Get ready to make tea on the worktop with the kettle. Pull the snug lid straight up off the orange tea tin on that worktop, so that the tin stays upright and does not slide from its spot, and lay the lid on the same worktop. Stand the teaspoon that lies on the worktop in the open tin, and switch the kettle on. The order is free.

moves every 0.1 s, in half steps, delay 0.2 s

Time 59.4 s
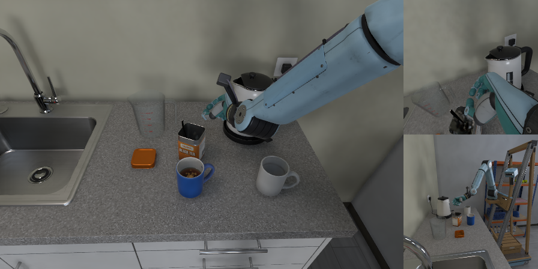C541 R506604396433564537544495590000t517536607i519557608m506543574r490540566l479539560e572504304

R599512499490506456500t500503499
R594526502490506456500
R588536503489506454500t500504500i500499500
R585546504489506454500t500504500
R583552506489506454500t500502500
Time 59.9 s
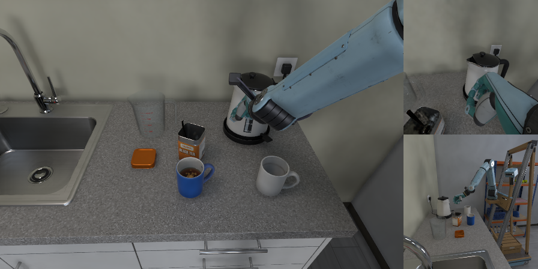C541 R527607396457584534545487588000t517539606i519552608m506543574r490540566l479539560e573501297

R583556506491506454500t501502499i501496498m500500499r500500499l500500499
R583556506491506454500m500500497r500500497l500500497
R583556506491506454500
R580556509490506456500m500500497r500500497l501500497e459534531
R572556518491504463500m500500497r500501498l501501498e458538537
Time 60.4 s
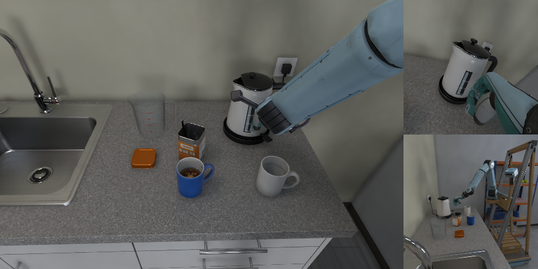C541 R545619398487595529543479588000t517540607i519551608m506543572r490540564l478539558e568504299

R564554526493504471500r500501498
R553550538497502481500
R541546545498502489500i500498498
R526532535t500501498
Ri500498499
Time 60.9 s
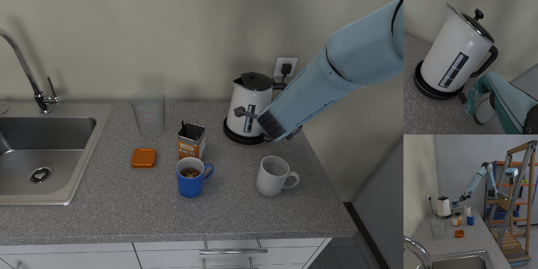C541 R559630403509597524540475588000t517540607i520551608m506543568r490541561l479540555e560511307

hold
hold
hold
R500514500
R500530500
R500538500
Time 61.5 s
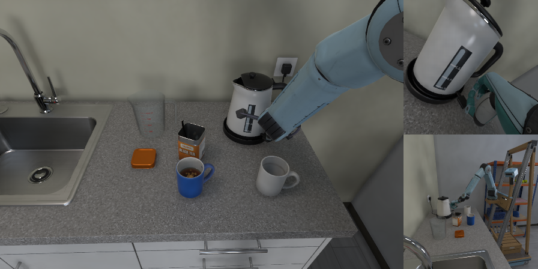C541 R562634406510597524541474588000t517539606i519551608m507543568r490541561l479540555e558515311

R500534500
R500528500
R500524498
R500520498
R500516498
